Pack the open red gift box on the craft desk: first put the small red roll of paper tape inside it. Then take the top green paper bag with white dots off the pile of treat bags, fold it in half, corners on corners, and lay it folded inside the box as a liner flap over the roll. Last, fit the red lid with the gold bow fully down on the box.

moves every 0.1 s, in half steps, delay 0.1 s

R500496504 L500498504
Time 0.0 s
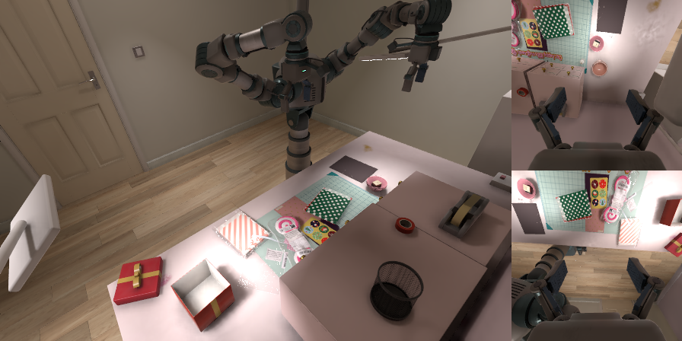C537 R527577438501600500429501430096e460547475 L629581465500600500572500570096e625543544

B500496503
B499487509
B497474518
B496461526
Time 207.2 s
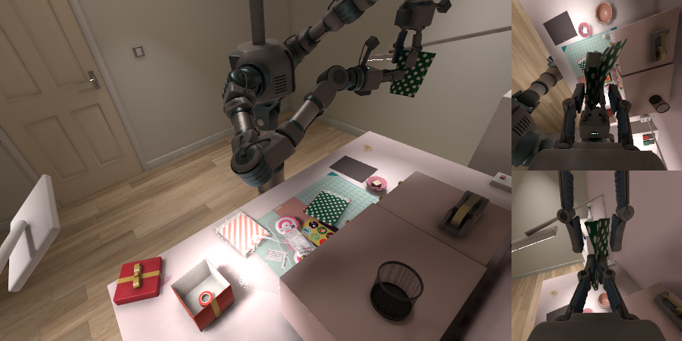C537 R602561442595509530530500405004e492593386 L605552443500600500531500405040e583522517

L499498506498500500540
hold
L499496506500500500500
hold
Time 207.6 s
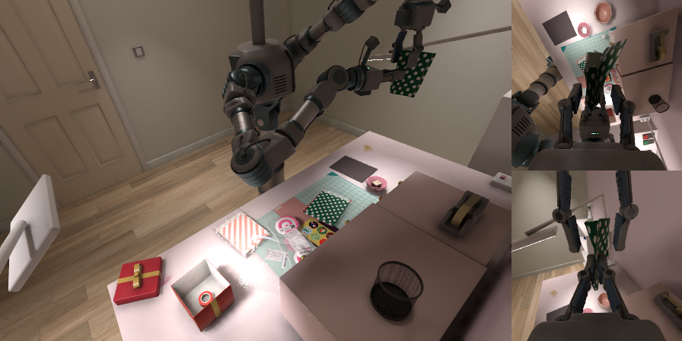C537 R602561442595509530530500405004e492593386 L605552443500600500531500405058e583522517

hold
hold
R489488502
R470470495
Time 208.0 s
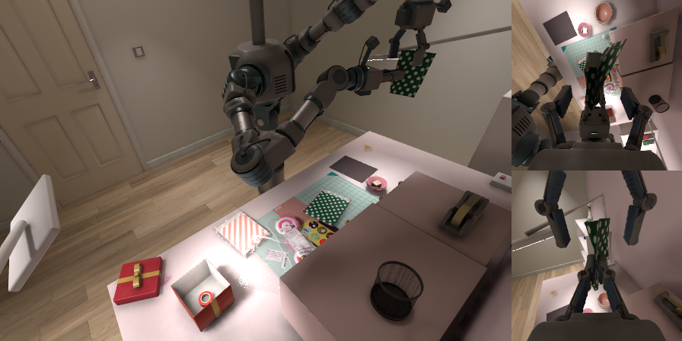C537 R602561442595509530530500405004e492593386 L605551443500600500531500405080e583522517

R458454488
R452450486 L497498505
R463460491
R482480498
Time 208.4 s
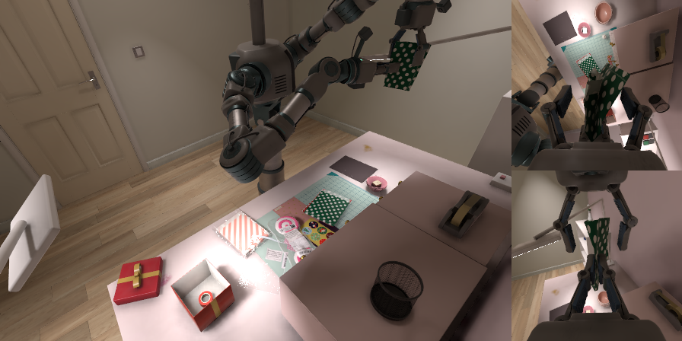C537 R594554439595509530530500405004e485587384 L605552443500600500531500405081e583522517

R497494503
hold
L499498506500500500475
hold
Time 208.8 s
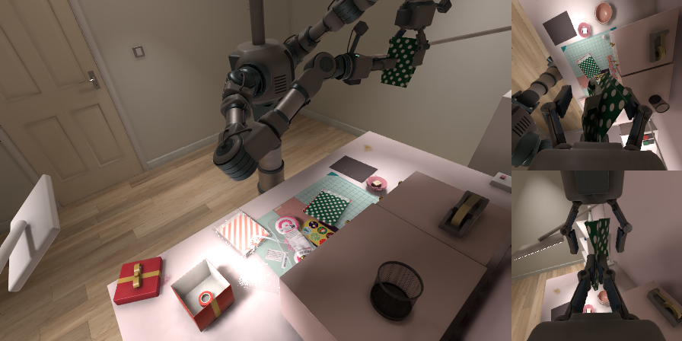C537 R592552438595509530530500405004e482585384 L605552443500600500531500405080e583522517

hold
hold
hold
hold
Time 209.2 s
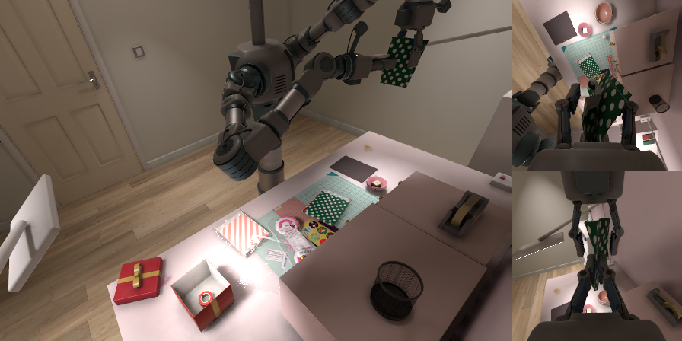C537 R592552438595509530530500405004e483585384 L605552443500600500531500405056e583522517

L499498506500500500476
hold
hold
hold
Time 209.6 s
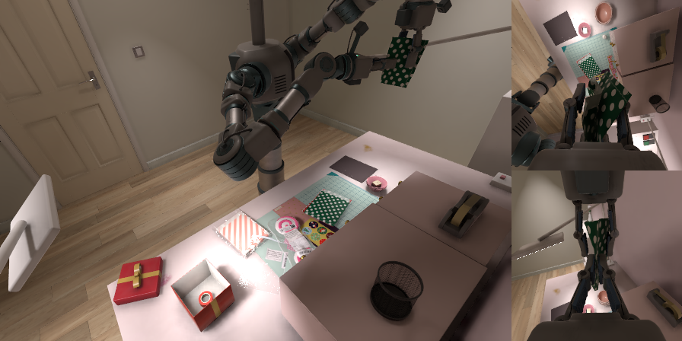C537 R592552438595509530530500405004e483585384 L605552443500600500531500405032e583523517

hold
hold
L497498505498500500477
hold
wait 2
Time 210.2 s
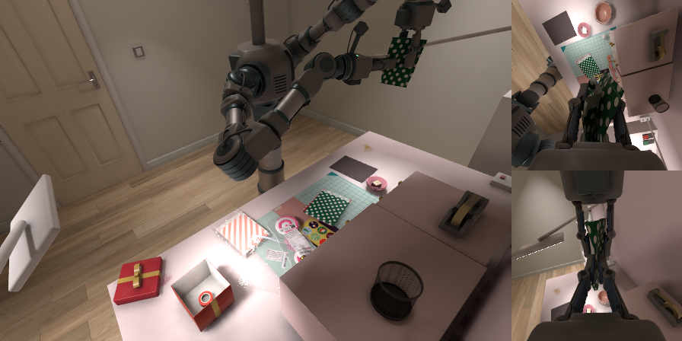C537 R592552438595509530530500405004e482585384 L605552443500600500531500405021e583522517

hold
L499498506
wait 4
L499500506
hold
hold
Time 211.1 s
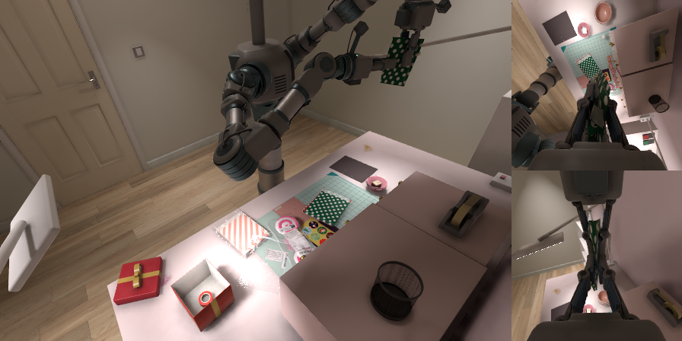C537 R592552438595509530530500405004e483585384 L605552443500600500531500405007e583522517

hold
L497498505500500500540
L497498505500500500540
L499498506500500500540
L499498506500500500527
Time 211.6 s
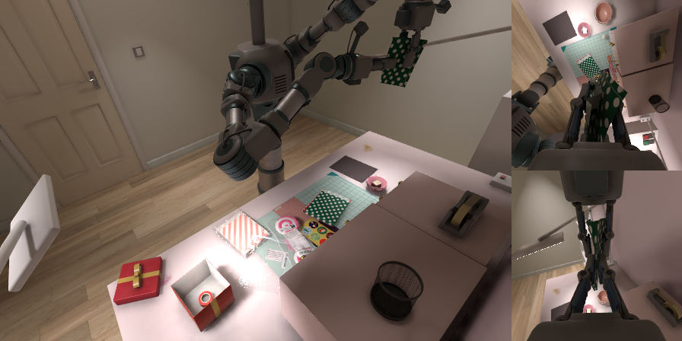C537 R592552438595509530530500405004e483585384 L605552443500600500531500405032e583522517

hold
hold
L499498504500500500535
hold
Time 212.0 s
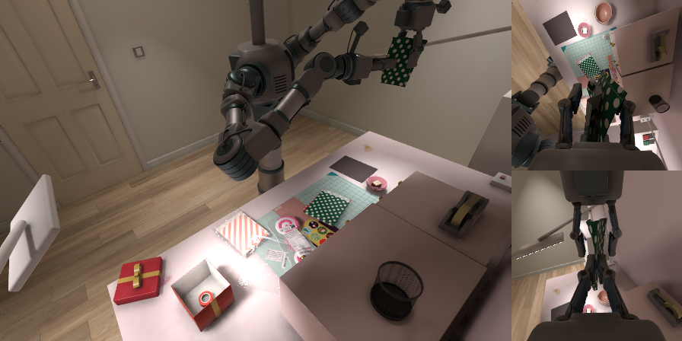C537 R592552438595509530530500405004e482585384 L605552443500600500531500405052e583522517

L497498505
hold
hold
hold
R499502504
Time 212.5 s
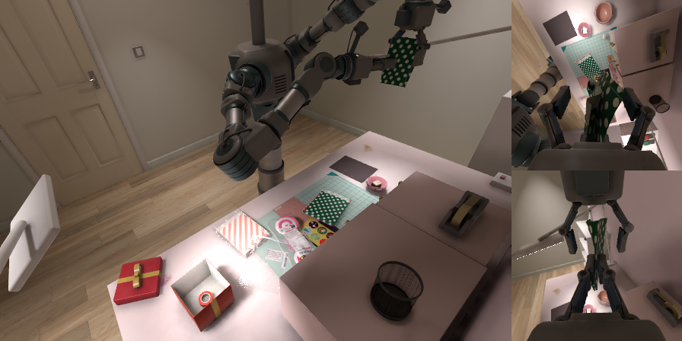C537 R592552438595509530530500405004e482585384 L605552443500600500531500405085e583522517

R498514501498500501500
R494534499497500505500 L499498506
R490556498498500510500
R485578494497500514500
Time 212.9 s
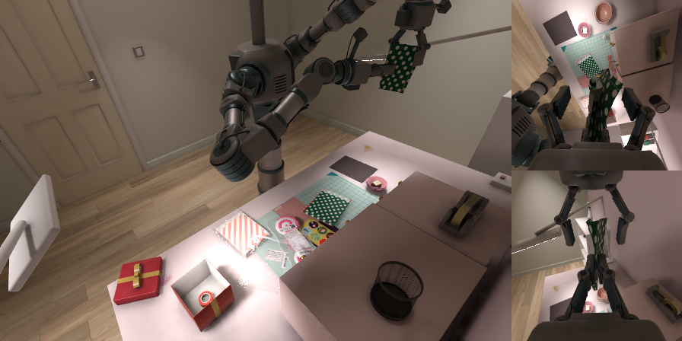C537 R591557438595512530530500405004e480586384 L605552443500600500531500405085e583522517

R481594491496502518500
R477592486496506524500
R471578485498510533500
R469562484500512535500
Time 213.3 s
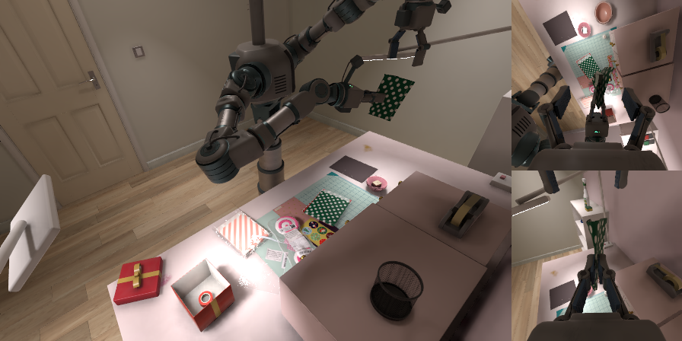C537 R587577434593526527527502404004e471587385 L605552443500600500531500405085e583522517

R468550486500514535500
R466546486501516537500
R467546484501516537500
R467546484500514535500
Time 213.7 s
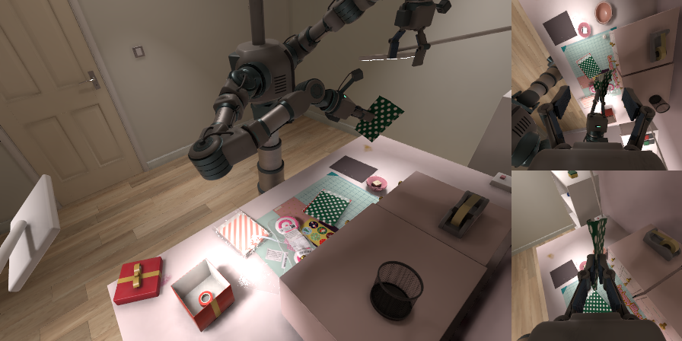C537 R580589430585550518515509402004e467584385 L605552443500600500531500405085e583522517

R467546484500514535500
R467546484502514535500
R466544486502514535500
R466544486500514535500
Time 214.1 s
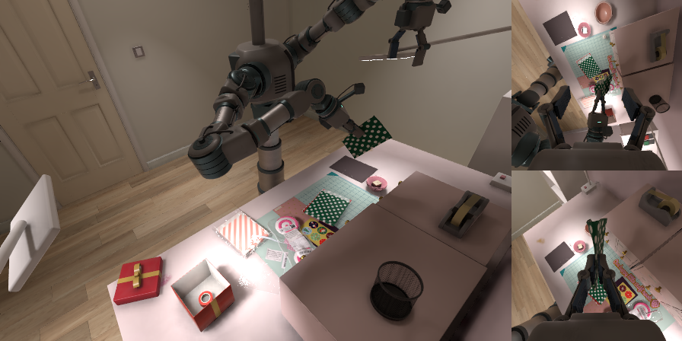C537 R573599426571570510502512401004e467583385 L605552443500600500531500405085e583522517

R465544483499516537500
R461544481500516535500
R458542480498516534500
R451542474496520534500
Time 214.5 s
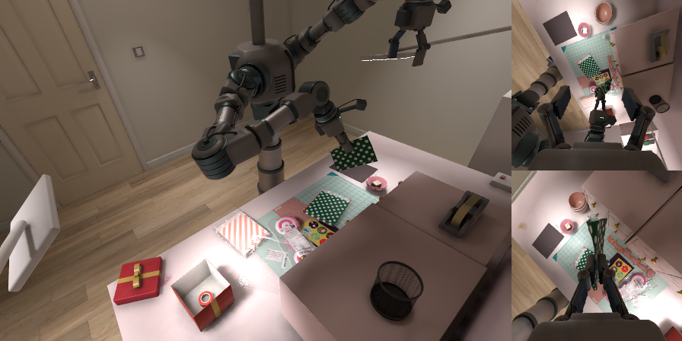C537 R565610421551586503488511401004e469583384 L605552443500600500531500405085e583522517

R444538466494522532500
R438536460491524529500
R432534457490524526500
R429532454488524526500
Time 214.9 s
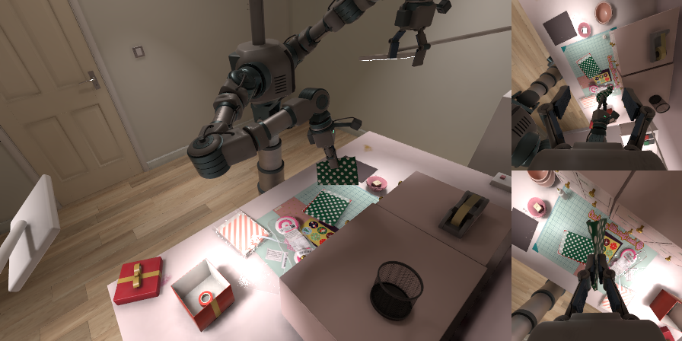C537 R553619413531595492470502405004e466583385 L605552443500600500531500405085e583522517

R427532452488526526500
R427530452488526526500
R427530452487526528500
R427530452485524527500
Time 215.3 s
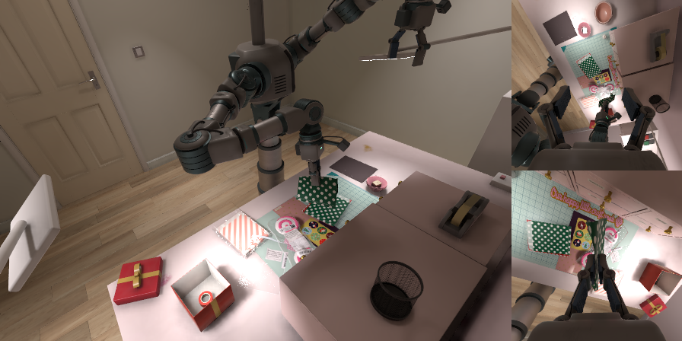C537 R537626402510598481453487412004e458580386 L605552443500600500531500405085e583522517

R429530454486524525500
R427530454488526526500
R425530453488526526500
R421530450486522525500
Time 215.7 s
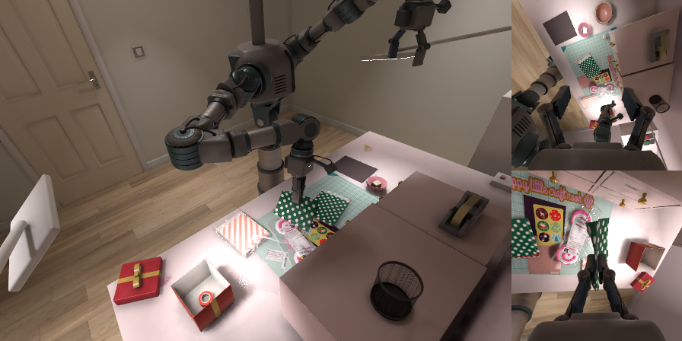C537 R522634391486595472442470425004e452577388 L605552443500600500531500405085e583522517

R416528449484518523500
R409526451483512521500
R406522453481506518500
R404518452480502516500
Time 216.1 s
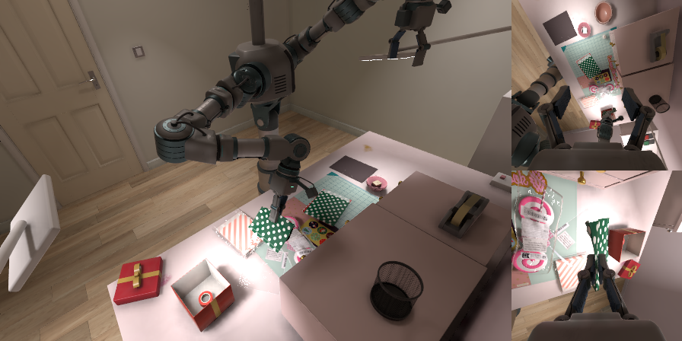C537 R503641380468588464440452436004e445573390 L605552443500600500531500405085e583522517

R404518452480500514500
R406518453482500514500e466464521
R406518453482500514500e471474520
R406516453482498514500
